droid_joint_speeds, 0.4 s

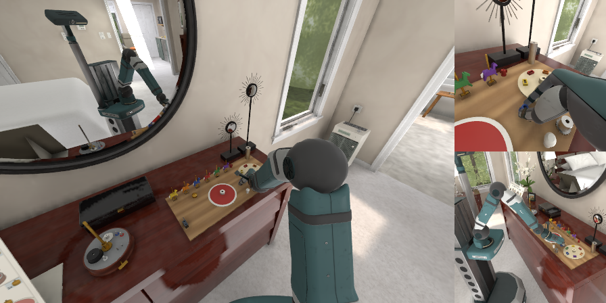R joints -7 27 121 -16 48, 625 101 31, 27 48 -83, 87 -49 0, 2, tips 15 33 125, 16 57 127, 6 43 74. Torso joints 489. Base. Camera 27 173 675, 80 0 -60, 0 -100 0

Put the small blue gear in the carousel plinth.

[-0.01, -0.07, 0.01, 0.06, 0.00, 1.00, 0.002, 0.029, -0.009, 0.004, -0.023, -0.008, 0.000, 0.000, -0.006, 0.000, 0.000, 0.000, 0.000]
